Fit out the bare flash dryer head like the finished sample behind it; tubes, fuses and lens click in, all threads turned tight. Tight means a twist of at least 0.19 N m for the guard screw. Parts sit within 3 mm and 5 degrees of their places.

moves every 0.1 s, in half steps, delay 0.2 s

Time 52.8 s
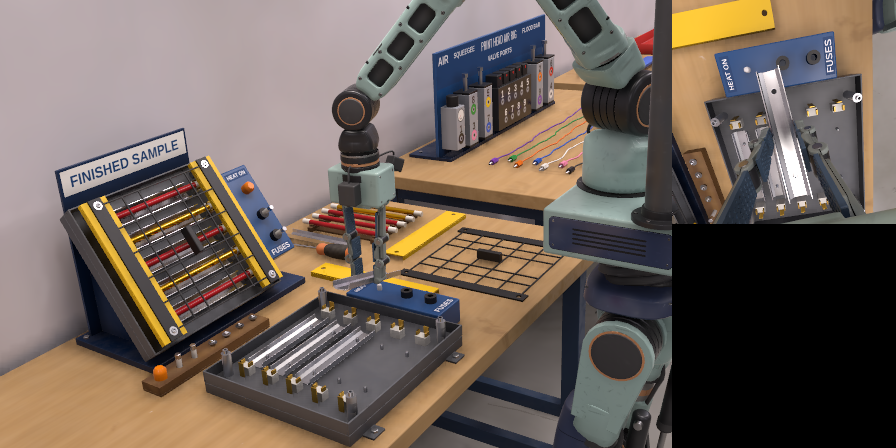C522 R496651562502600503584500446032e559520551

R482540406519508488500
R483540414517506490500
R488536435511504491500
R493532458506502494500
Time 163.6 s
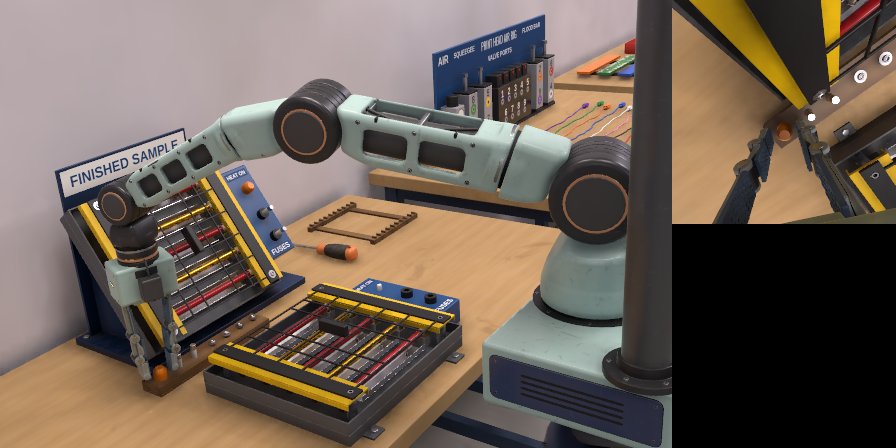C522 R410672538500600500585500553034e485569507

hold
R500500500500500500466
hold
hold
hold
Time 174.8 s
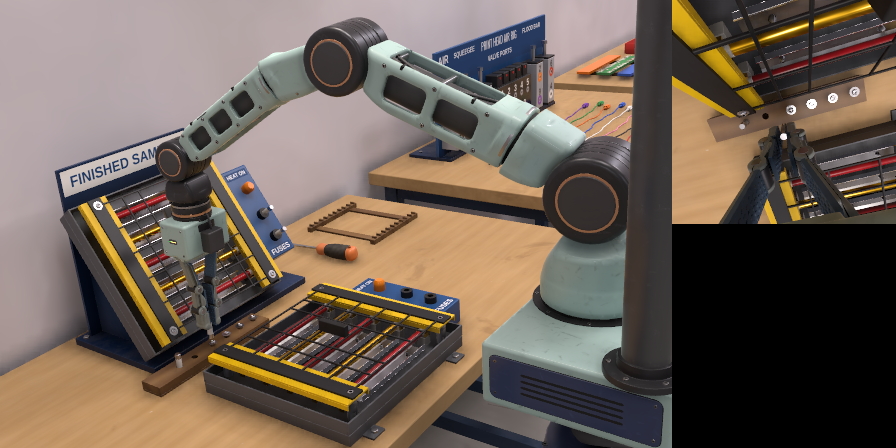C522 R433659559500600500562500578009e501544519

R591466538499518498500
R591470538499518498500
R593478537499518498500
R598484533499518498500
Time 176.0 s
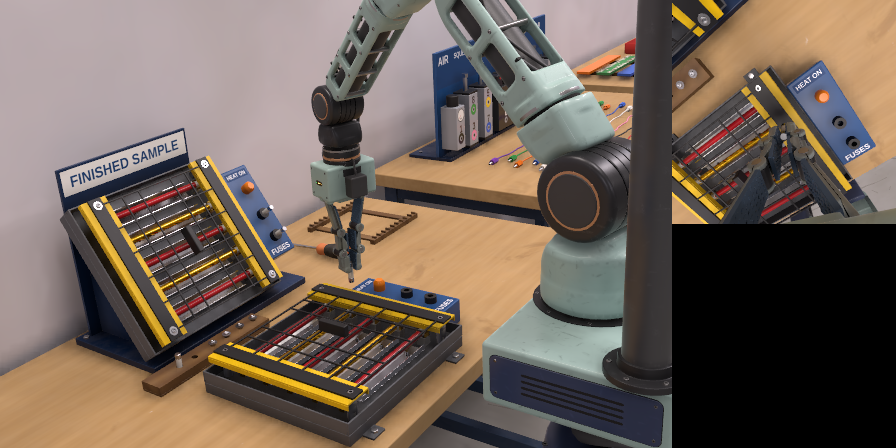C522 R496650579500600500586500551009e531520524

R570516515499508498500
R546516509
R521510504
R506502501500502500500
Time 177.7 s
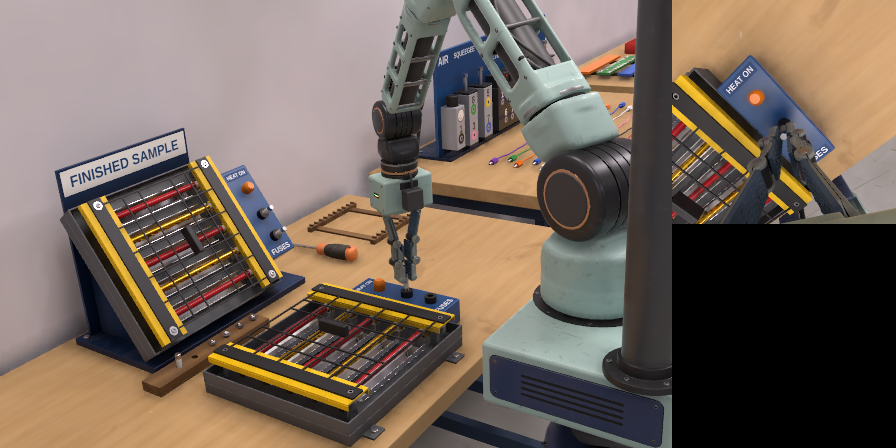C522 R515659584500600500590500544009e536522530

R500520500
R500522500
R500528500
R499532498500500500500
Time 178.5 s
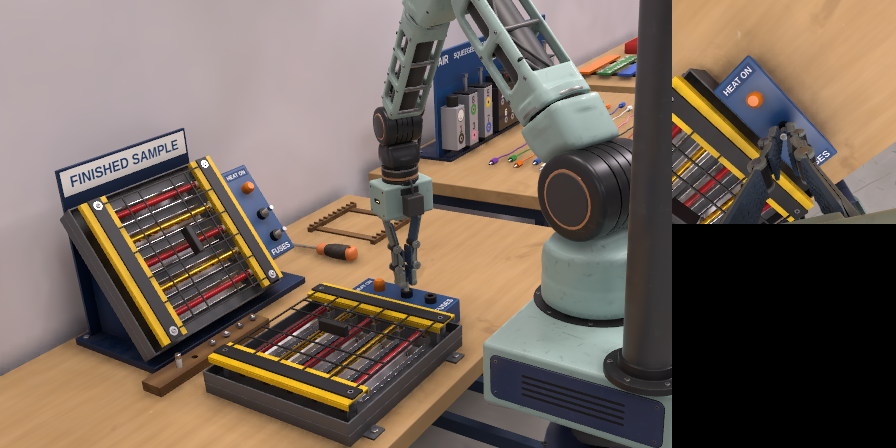C522 R515661584500600501590500544009e536524532

R501510497
R501500497
R501498497
hold
hold
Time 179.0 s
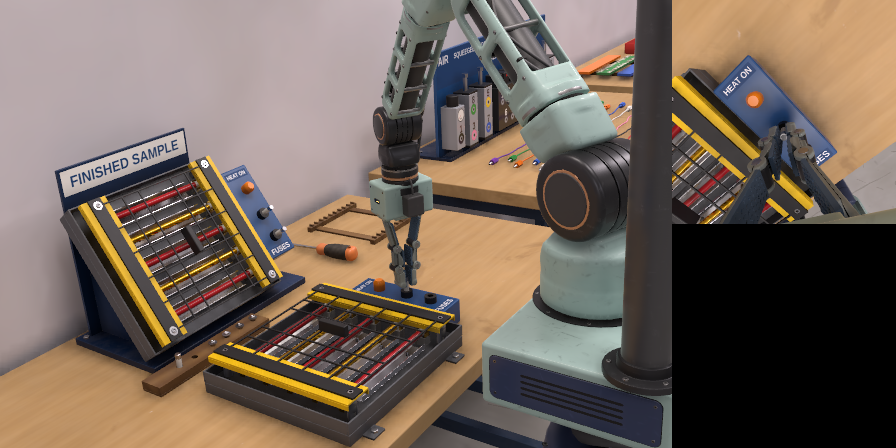C522 R515661584500600500590500544009e536523531

R501498497500500500511
hold
hold
hold
R498488501
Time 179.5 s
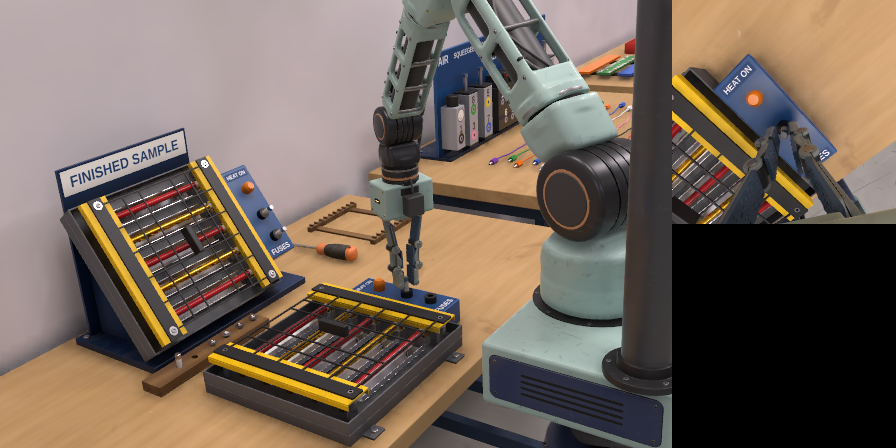C522 R515661584500600500590500544020e536523531

R497470499
R478458495500498500500
R445458482499494498500
R417464476499490498503
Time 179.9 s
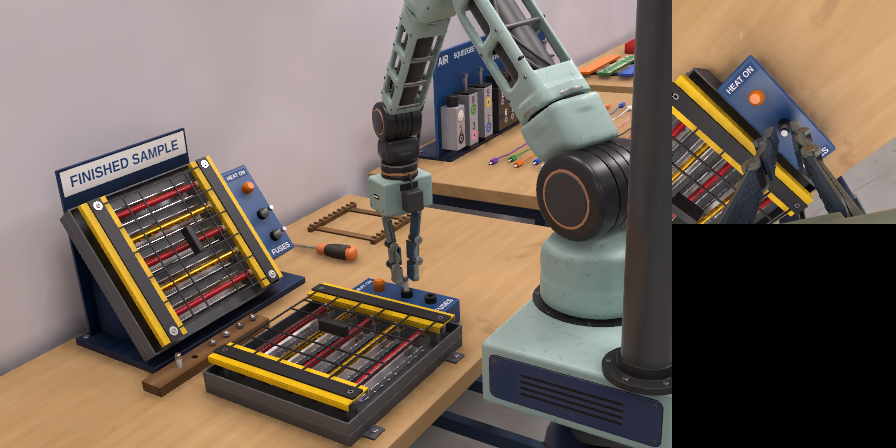C522 R514657584500600500590500544020e536520528

R403474473500488500500
R401484472500488500500
R397492470500488500500
R399498470500490500500
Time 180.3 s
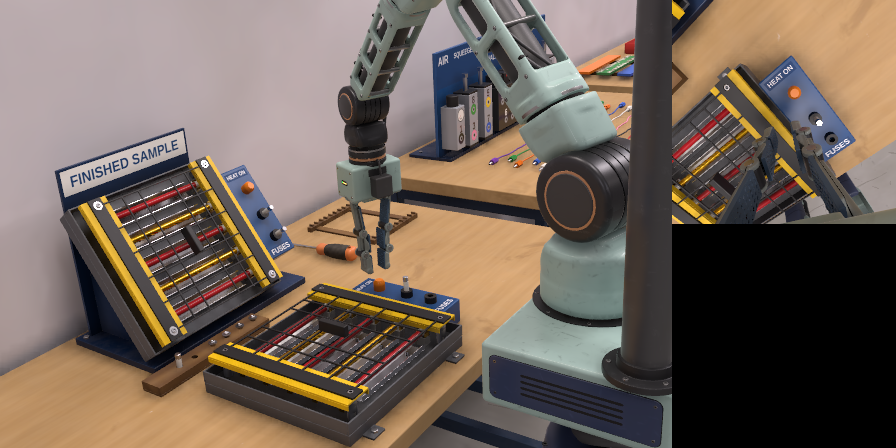C522 R493649578500600500585500552023e529520523

R397502470499488503500
R398510469499488503500
R399516466500488500500
R401520465500488500500
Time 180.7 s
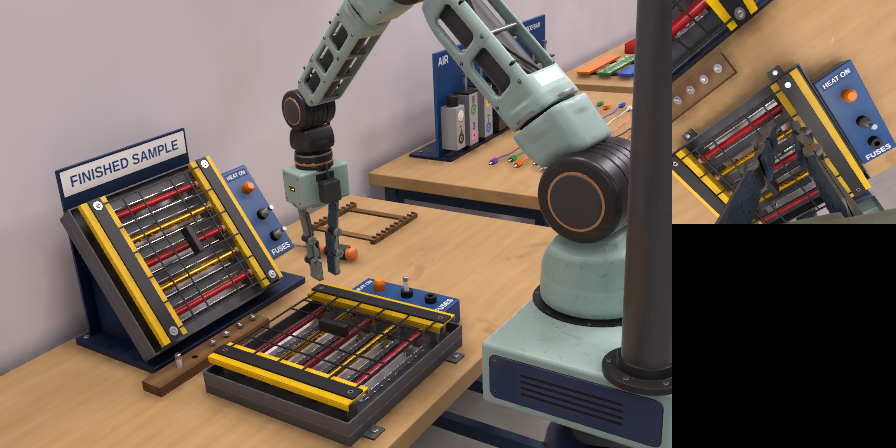C522 R474649572500600500581500558023e519526521

R403522464501486502500
R405524464501486502500
R403526461501488502500
R404528458501488502500
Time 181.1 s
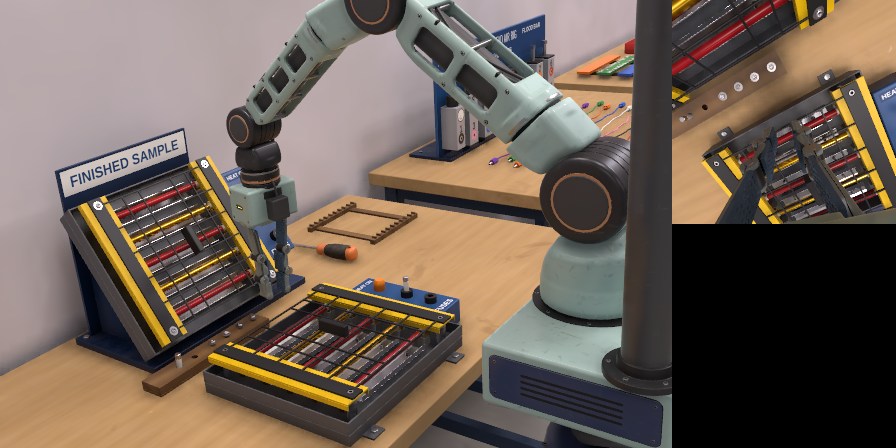C522 R452654564501600500575500566023e508535519

R404526455501486502500
R409520455499488503500
R410516452499488503500
R423514458501490502500
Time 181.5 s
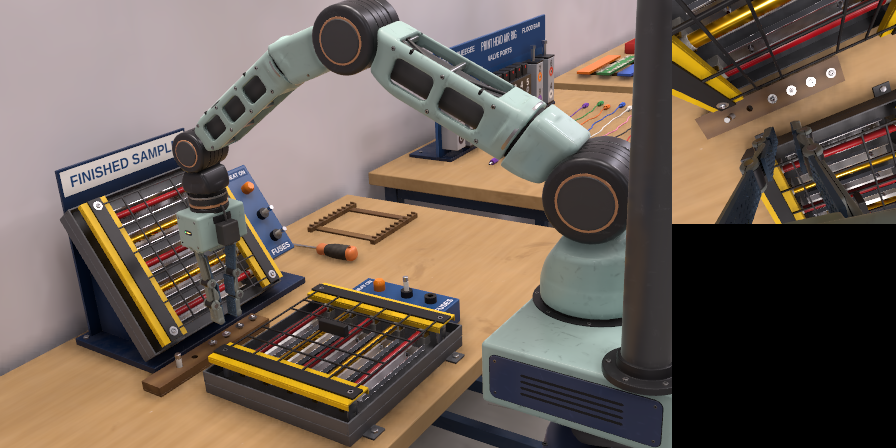C522 R431660555501600500568499573023e497548515

R443512469501494502500
R469508484
R489504493498498501500
R497500499
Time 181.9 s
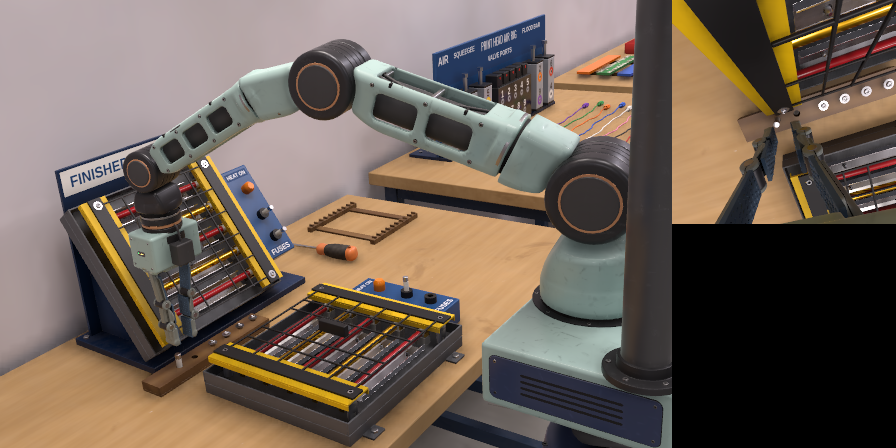C522 R417662547500600500564500577023e490558512

hold
hold
hold
R500524500
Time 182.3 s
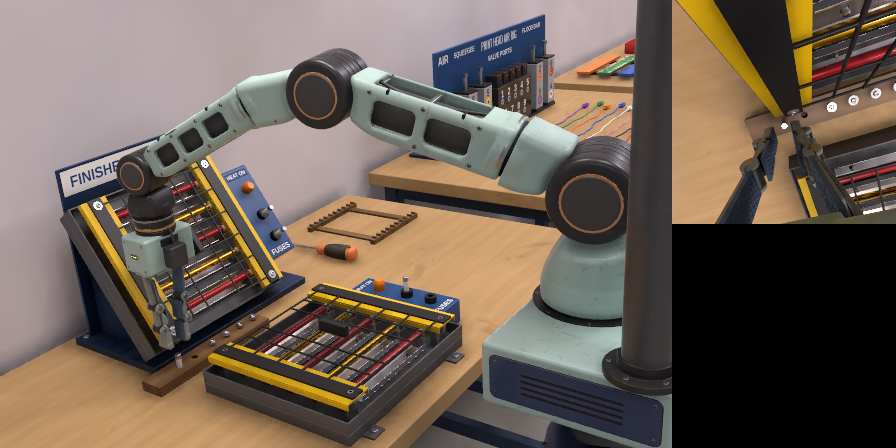C522 R416663546500600500563500577023e490559513

R501546502
R499548503
R498530501
R500514500
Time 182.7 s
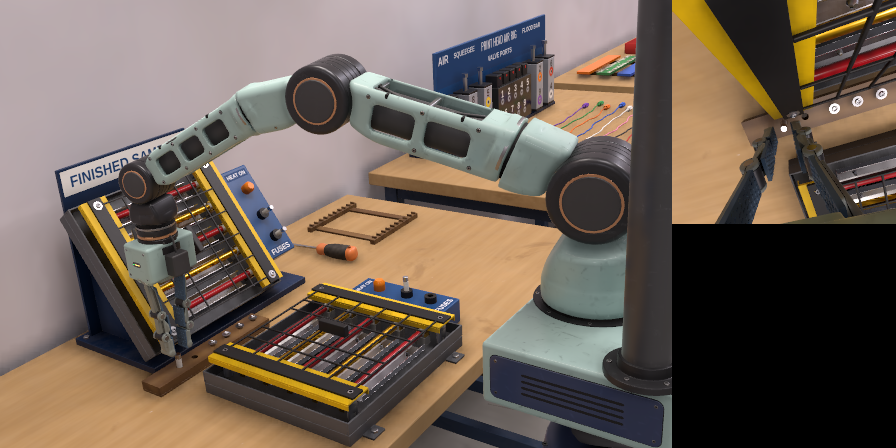C522 R416669547500600499563500577023e489563513

R500504500
R500500500
R500500500503500501477
R500500500
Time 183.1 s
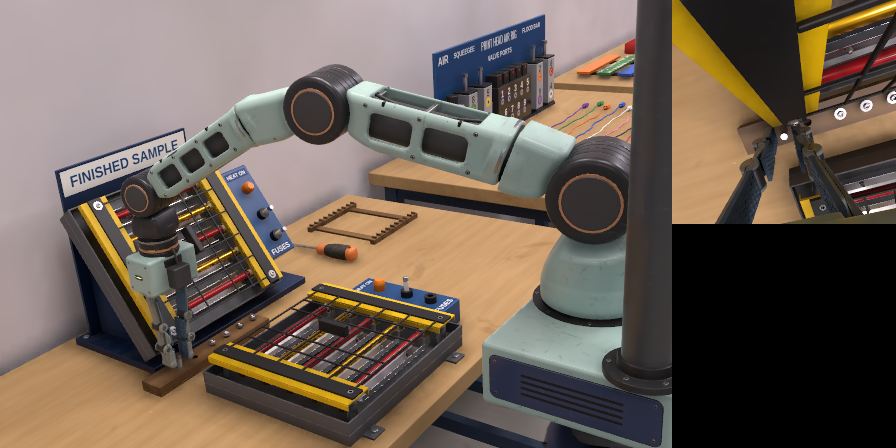C522 R416672547500600500563500577023e489564513

R500500500500500500500
hold
R500500500
hold
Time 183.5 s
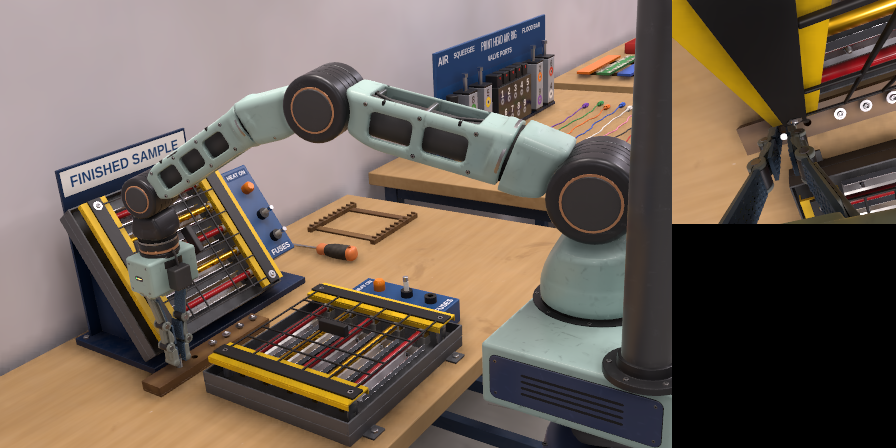C522 R416672547500600500563500577009e489564513

hold
hold
R500480500
R506460501
R527448509500502500500
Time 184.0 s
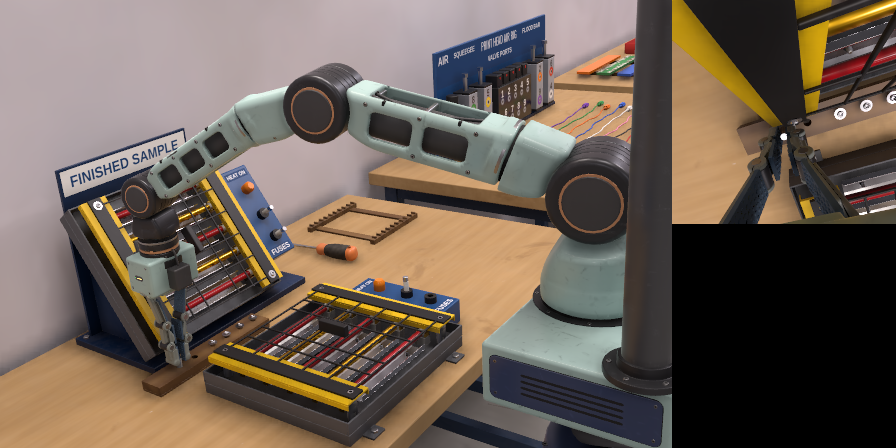C522 R416671547500600500563500577009e489563513

R551446518500506500500
R572448526499508498500
R586454529499510498500
R594460531499512498500
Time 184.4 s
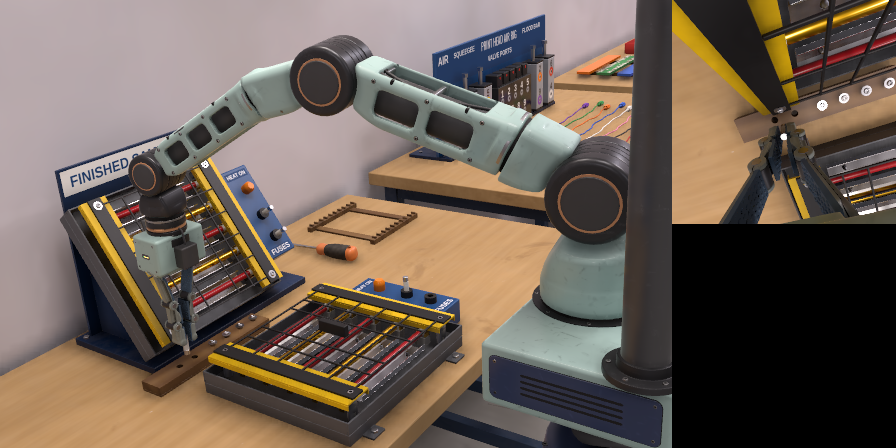C522 R423660549499600501565500576009e496548513

R596462530499514498500
R598466529499516498500e550438497
R599470531499518498500
R597478527499520498500
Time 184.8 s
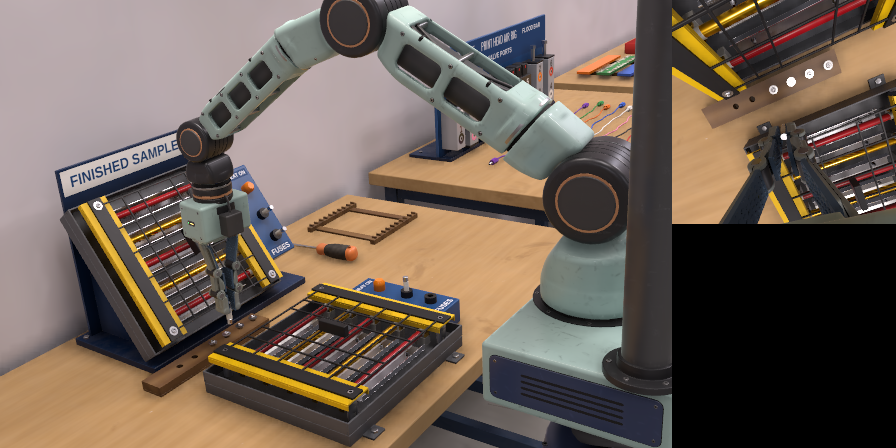C522 R444651556499600500572500569009e508532514

R599484528499520498500
R600490525499518498500
R602496524499516498500
R605504525501514497500
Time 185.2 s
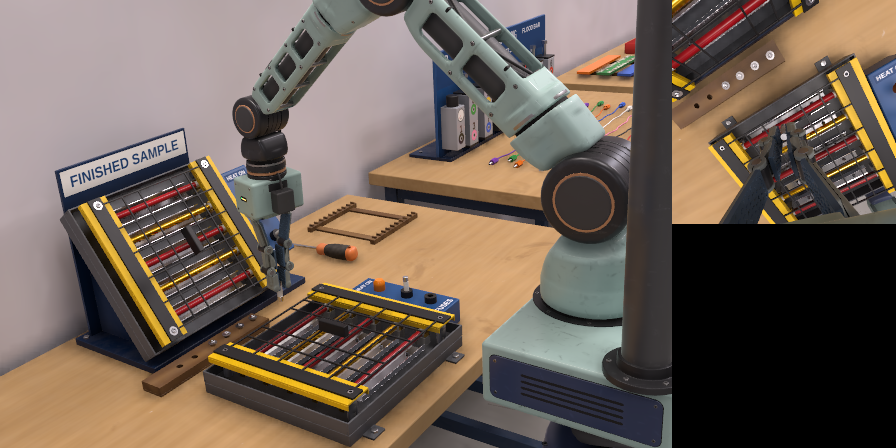C522 R466647562499600500582501558009e519522514

R605508525501514497500
R603510526499512498500
R600512525500510500500
R603514526500510500500
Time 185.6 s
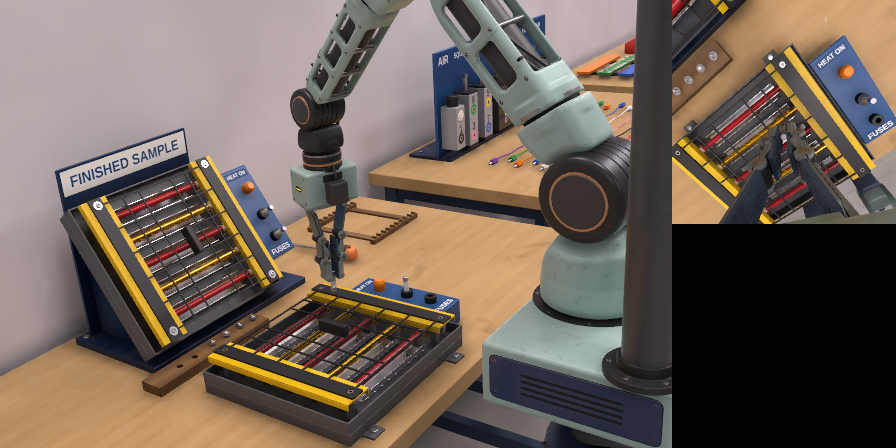C522 R488648567500600500588500548009e528517516

R599516524499508498500
R600518525499506498500
R595518524502506499500
R573516519
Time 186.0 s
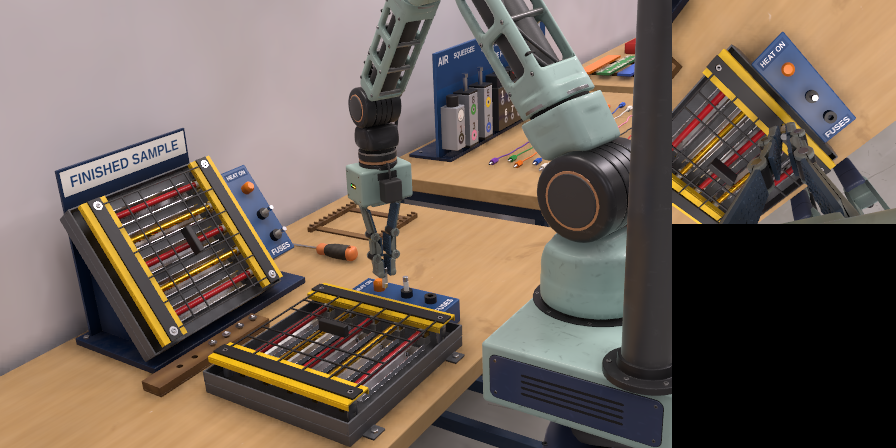C522 R511651573500600499591501542009e537515520

R547514511
R520508506499500498500
R507504503
hold
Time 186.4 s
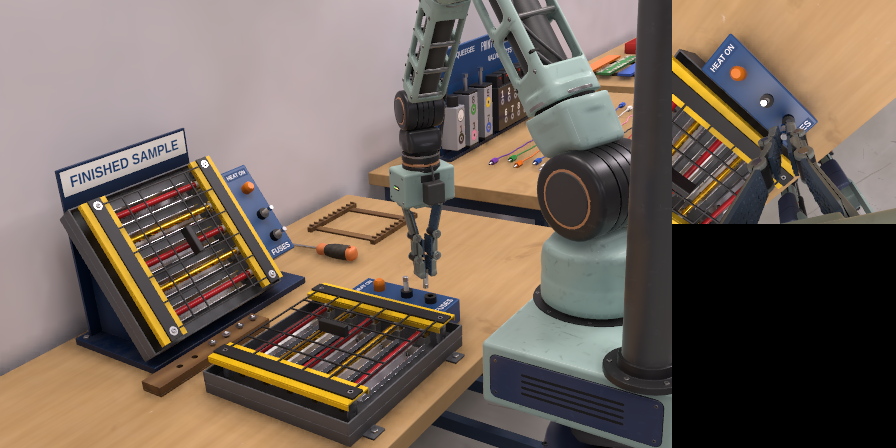C522 R525654576500600500591500540009e541515524

hold
R499510498
R499522498
R500524500
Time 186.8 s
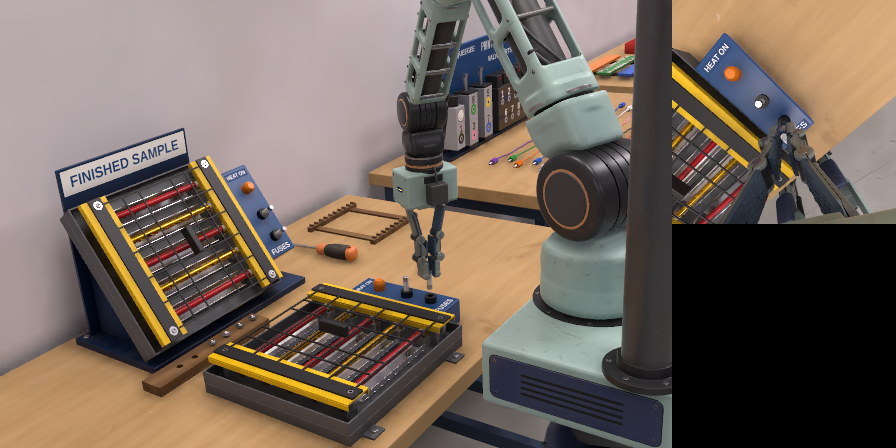C522 R525655576500600500591500541009e541516524

R500516500
R500508500
hold
hold
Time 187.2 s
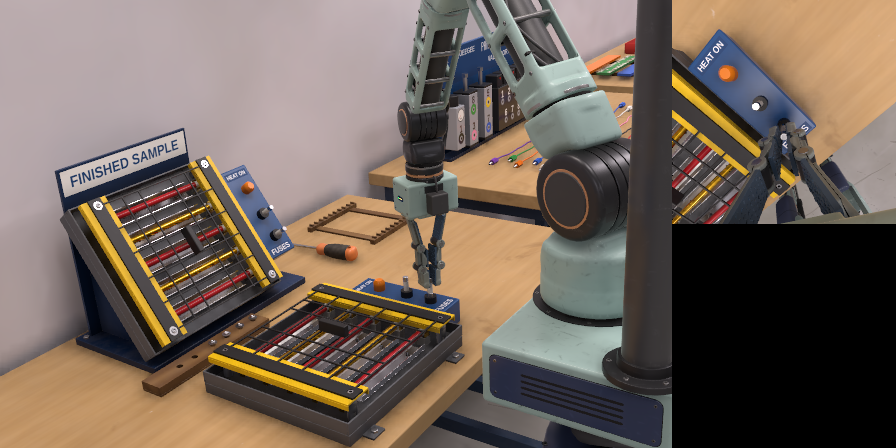C522 R525659576500600500591500540009e540518526

R500508500
R500514500
R499518498
R499520498
R499526498
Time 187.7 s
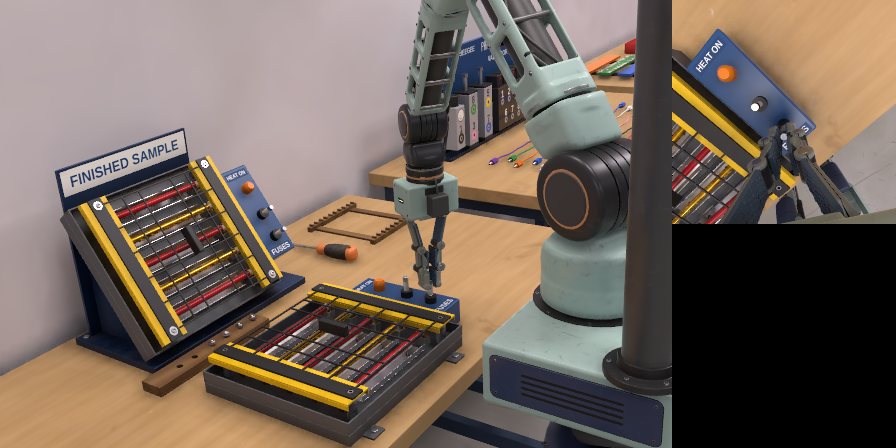C522 R525660576500600500592500540009e540518527

R499526498
hold
hold
hold
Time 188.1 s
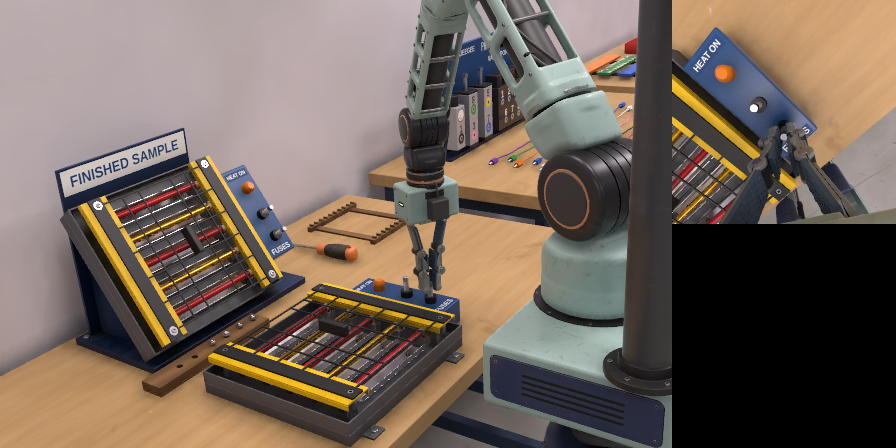C522 R525661576500600500592500540009e539519528

R499508498
R499498498
R499496498
hold
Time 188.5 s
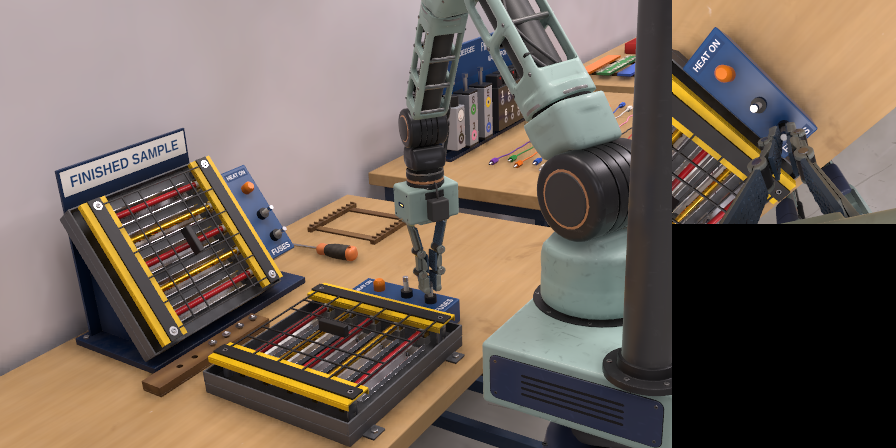C522 R525661576500600500592500540009e540519528

hold
R499496498500500500511
hold
hold
hold
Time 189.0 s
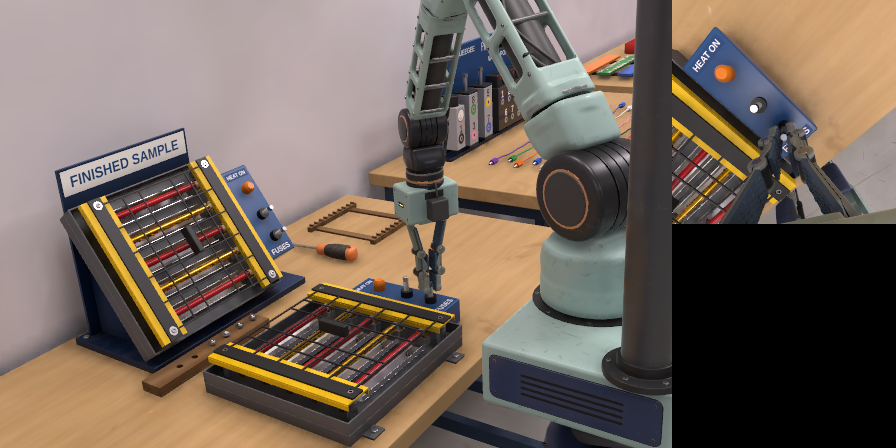C522 R525661576500600500592500540011e539519527

hold
hold
R500490500
R498470501
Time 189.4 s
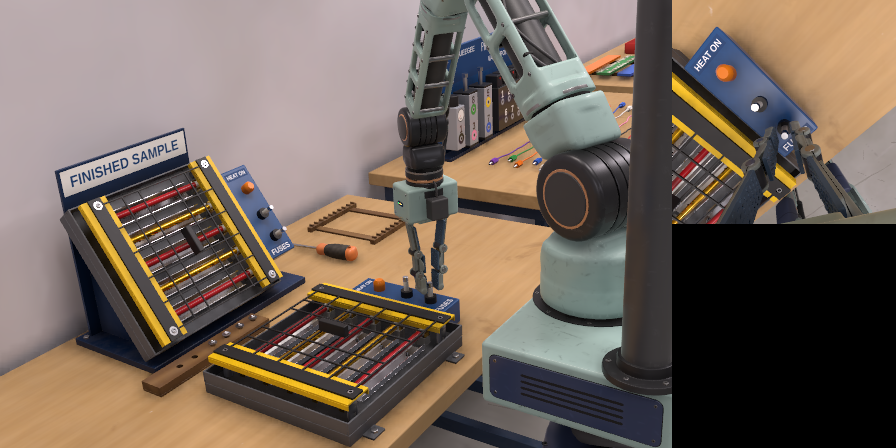C522 R525661576500600500592500540020e540518527

R477458505500496500500
R444458511500490500500
R416468516500486500493
R401478519500482500500
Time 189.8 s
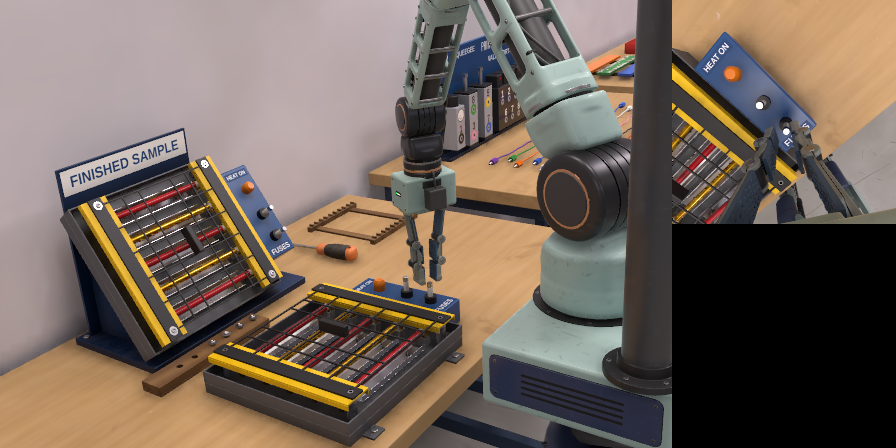C522 R521654577500600500591500542020e539516523

R394488518500480500500
R393498517500480500500
R395506513500480500500
R397512512500478500500
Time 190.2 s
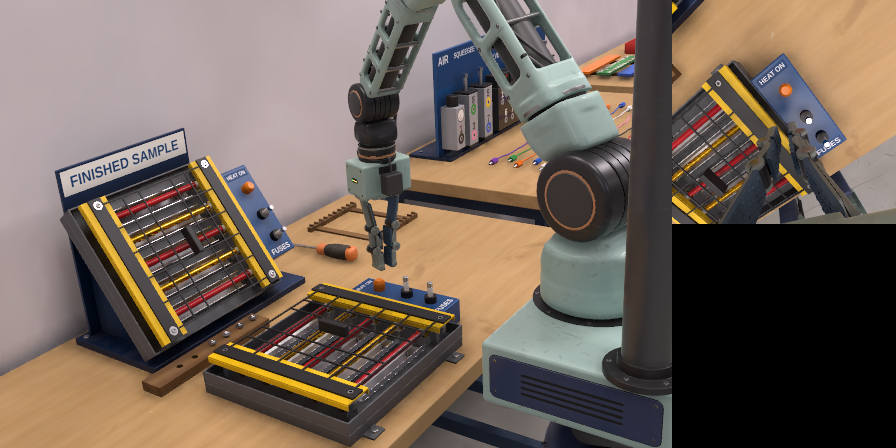C522 R500650581500600500584500554013e530521524

R396516510501478502500
R395524508501478502500
R398528506501478502500
R400532505501478502500
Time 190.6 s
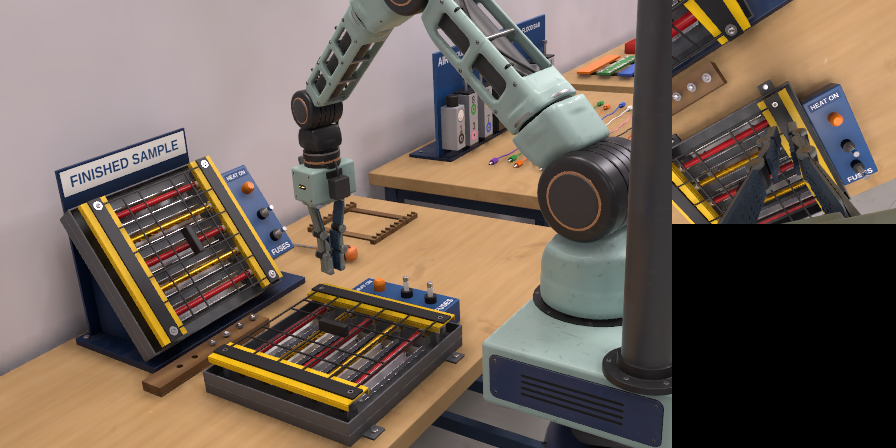C522 R477653583501600500574500567013e519532528

R398532502501478502500
R400532501501478502500
R413530500502480503500
R442524501502488503500
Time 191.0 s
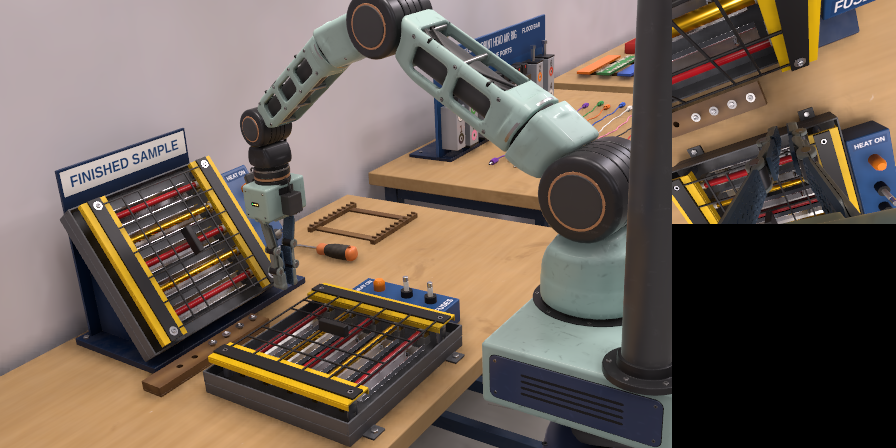C522 R455659584501600500562500579013e507548531

R465514500501492502500
hold
R498502501
hold
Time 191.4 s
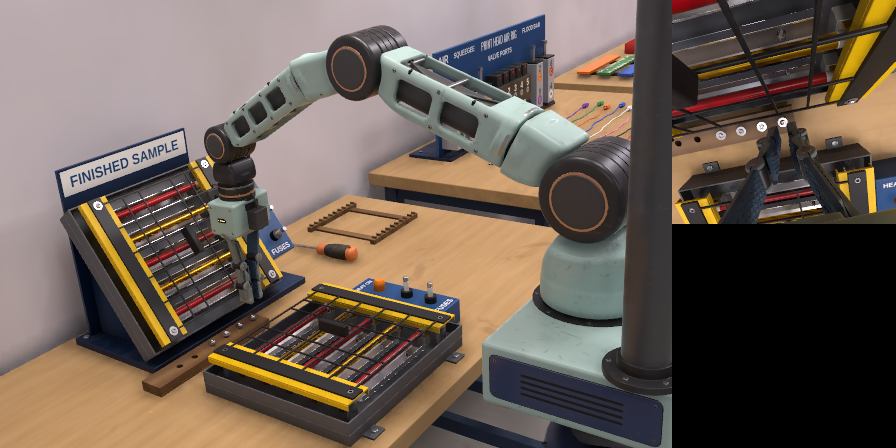C522 R443664584501600500554500584013e503556532

hold
R500514500
R500530500
R500538500
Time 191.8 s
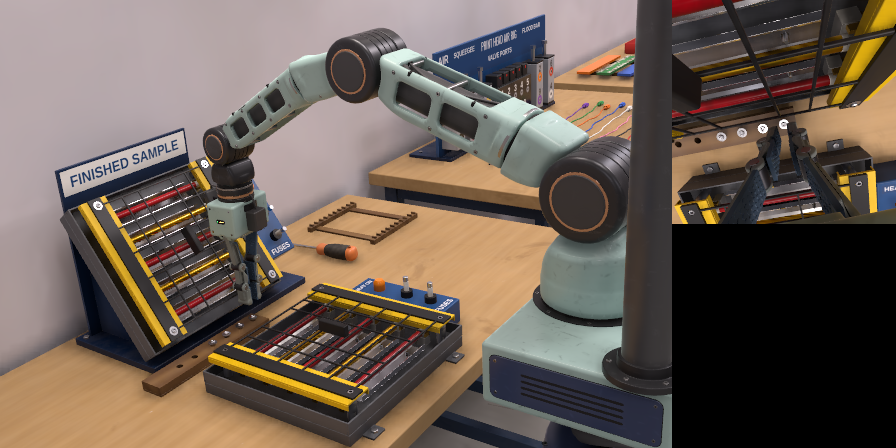C522 R443664584500600500554500584013e503557532

R498532501
R500524500
R500516500
R500508500
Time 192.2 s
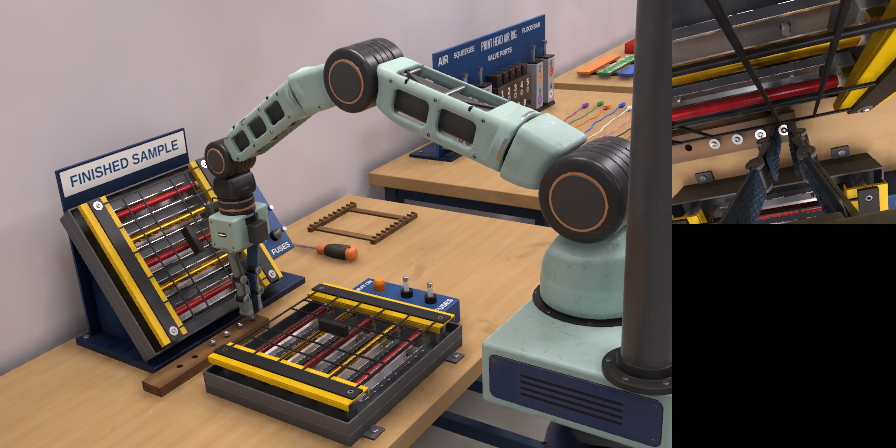C522 R443672584500600500554500584013e502561533

hold
hold
R500504500500500500494
R500504500500500500494
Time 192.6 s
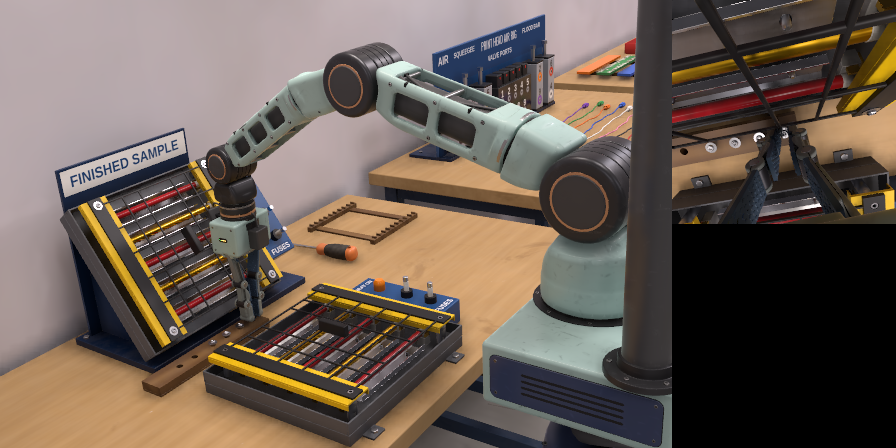C522 R443673584500600500554500584013e502561533

R500506500500502500494
hold
hold
hold
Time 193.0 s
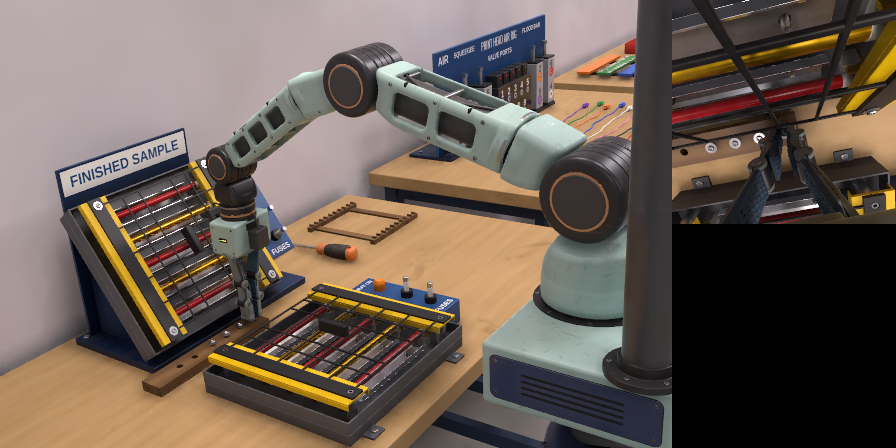C522 R443673584500600500555500584008e502561533

hold
R500484500
R500464493500496500500
R494448464500486500500
R489448429500476500500
R485450411500468500500
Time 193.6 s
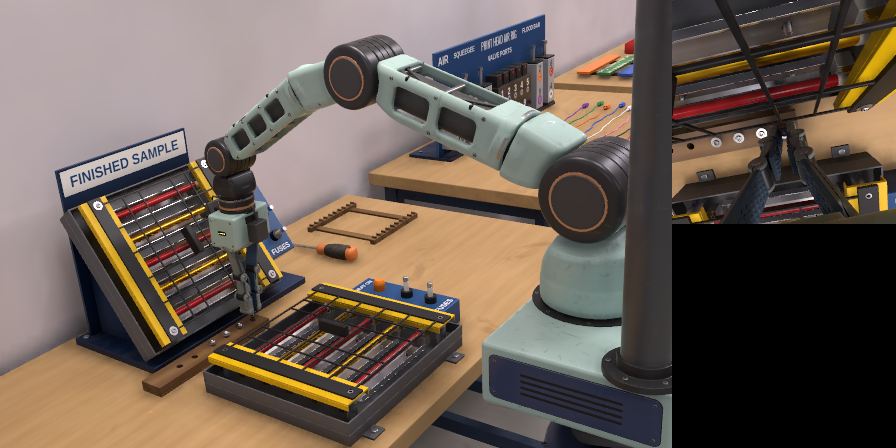C522 R443666581500600500551500586008e503555531

R486454405499466498500
R488458400499466498500
R492466399499468498500
R492480395499466498500
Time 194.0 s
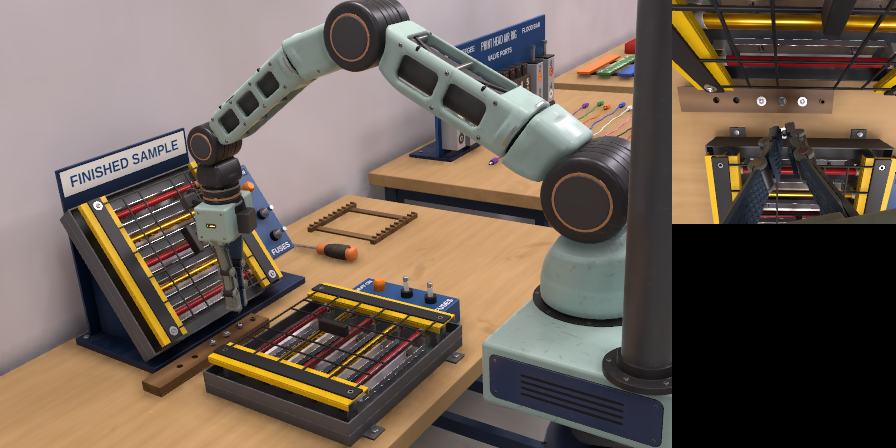C522 R440656561500600501529499596008e504541520

R493494401499470498500
R494508422499476498500
R496512448499484498500
R500510477
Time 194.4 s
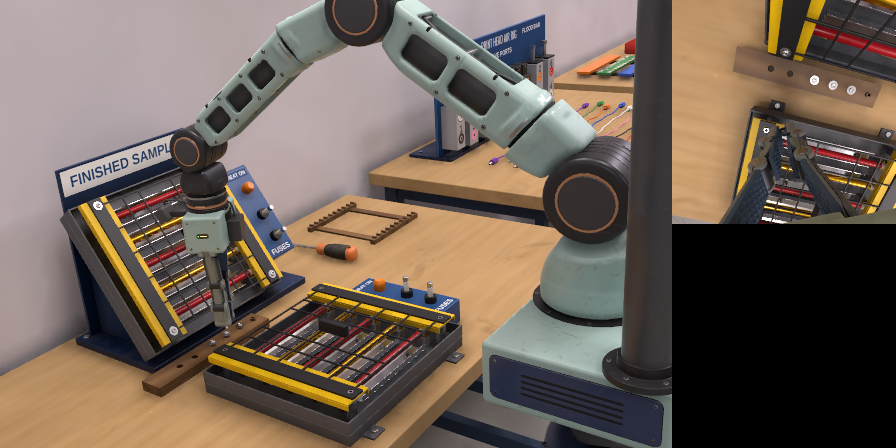C522 R438654540500600501507499600008e505534511

R500504493498498501500
hold
hold
R499512498
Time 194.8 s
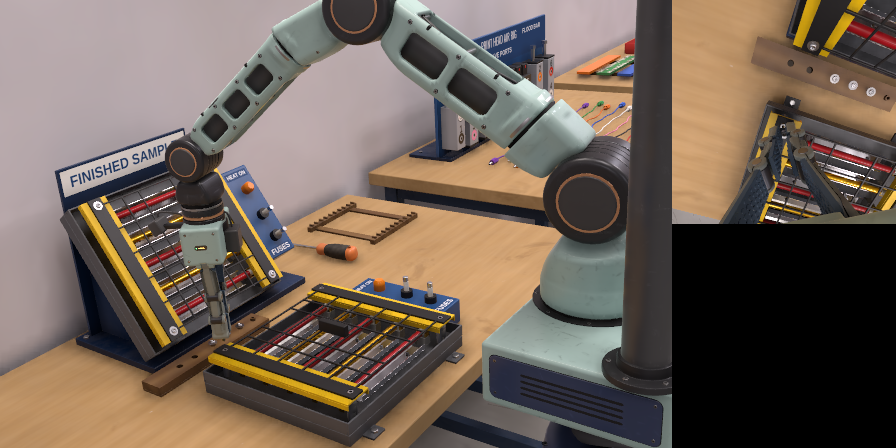C522 R438655537500600500503500600008e504533511

R499522498
R499522498
R500516500
R500512500
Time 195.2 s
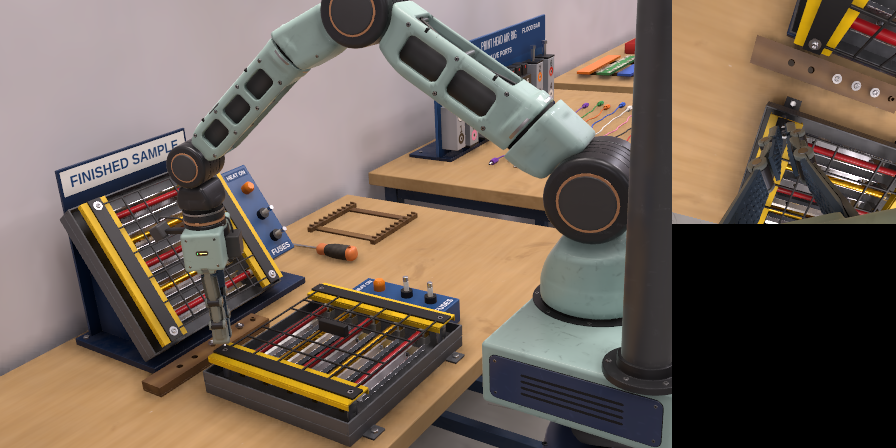C522 R438659537500600500504500600008e503535511

R500512500
R500508500
hold
hold
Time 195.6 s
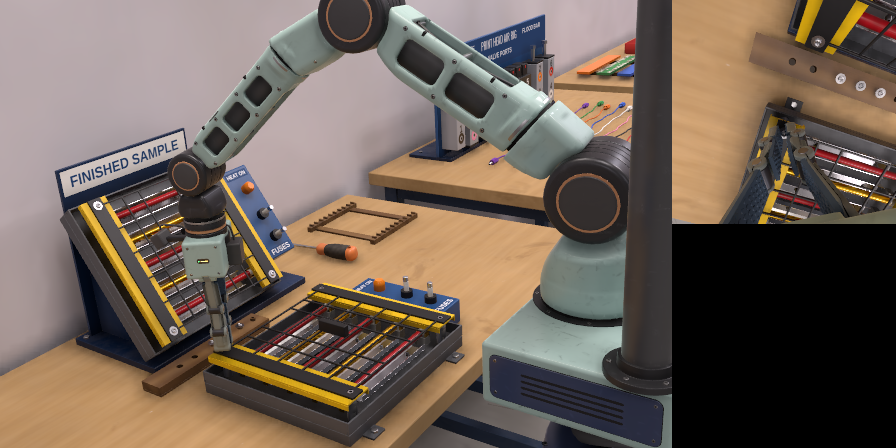C522 R438661536500600500504500600008e502536511

R498506501500514500500
R498508501500532500500
R498510501500560500500
R498510501500584500500
R500510500500598500500
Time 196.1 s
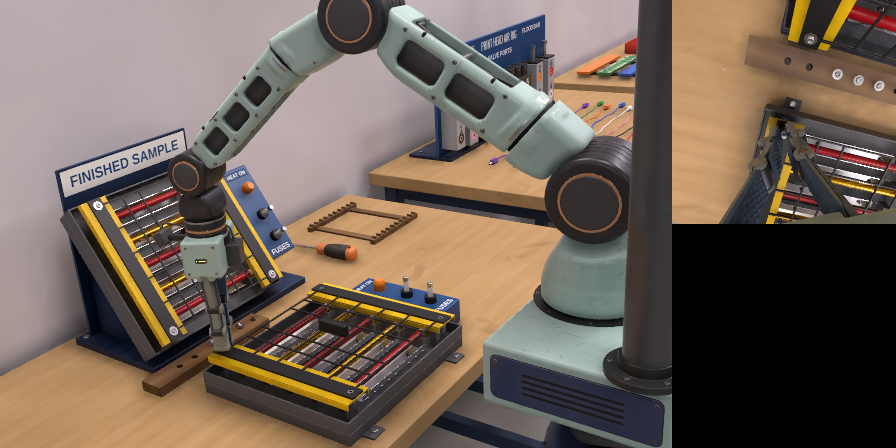C522 R438661537500600500520500598008e501536510

R499510498500600500500
R499510498500600500500
R499510498500602500500
R499510498500598500500
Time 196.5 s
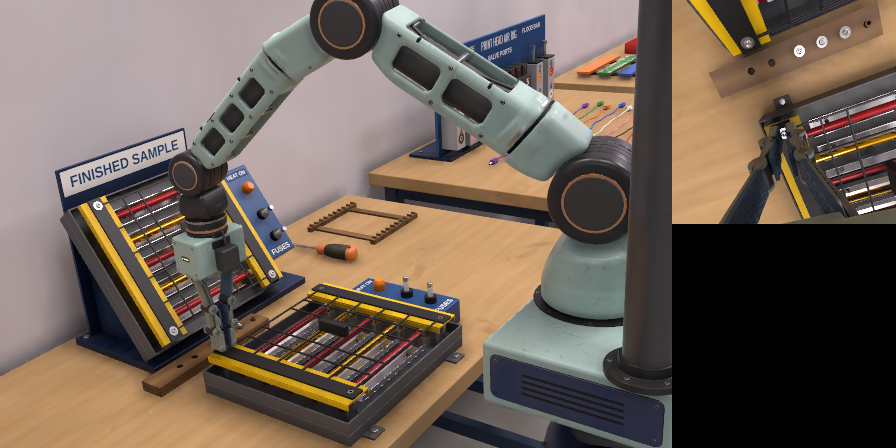C522 R438661537500600500580500560008e499536503

R498510497499602498500
R496510498499600498500
R496510498500602500500
R496510498500600500500
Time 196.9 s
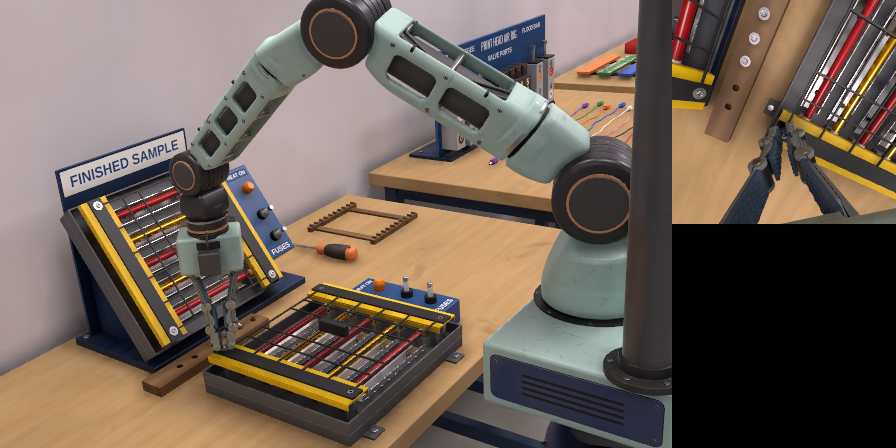C522 R438661537500600500600500490008e496538497

R496510498500602500500
R496510498500602500500
R496510498500602500500
R494510499500600500500
